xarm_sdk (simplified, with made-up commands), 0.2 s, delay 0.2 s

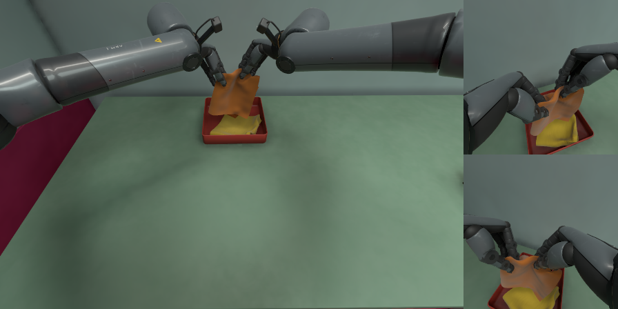R 732 -35 221, 3 55 -83, 100 5 7, 0, tips 16 40 125, 24 55 126, 6 55 127, -13 47 121. L 714 27 209, -2 -47 -88, -100 -6 5, 0, tips 17 -34 124, 24 -51 125, 6 -50 126, -13 -48 121. Base. Head 0 49. Camera 129 0 538, 66 0 -75, 0 -100 0
right.set_servo_cartesian([731.8, -34.9, 220.7, 175.1, -33.3, 95.4])
right.set_gripper_position(0)
right.move_thumb(16.3, 39.6, 125.4)
right.move_index(24.2, 55.1, 125.8)
right.move_middle(5.6, 54.8, 127.2)
right.move_ring(-12.6, 47.3, 120.9)
left.set_servo_cartesian([713.9, 26.6, 209.3, 177.0, -27.8, -85.4])
left.set_gripper_position(0)
left.move_thumb(16.5, -34.0, 124.5)
left.move_index(23.8, -50.6, 124.9)
left.move_middle(5.6, -50.4, 126.0)
left.move_ring(-12.6, -47.8, 121.1)
base.move(0.0, 0.0, 0.0)
head.move(-0.1, 48.6)

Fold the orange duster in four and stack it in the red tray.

right.set_servo_cartesian([719.0, -37.4, 242.7, 175.6, -38.6, 96.0])
right.set_gripper_position(2)
right.move_thumb(18.5, 62.9, 117.0)
right.move_index(23.2, 42.3, 120.8)
right.move_middle(5.6, 44.3, 122.2)
right.move_ring(-13.0, 47.2, 120.9)
left.set_servo_cartesian([699.2, 24.6, 237.3, 176.6, -21.9, -84.2])
left.move_thumb(18.6, -57.1, 116.6)
left.move_index(22.7, -37.2, 119.8)
left.move_middle(5.6, -42.9, 122.2)
left.move_ring(-13.1, -48.2, 121.1)
base.move(0.2, 0.0, 0.0)
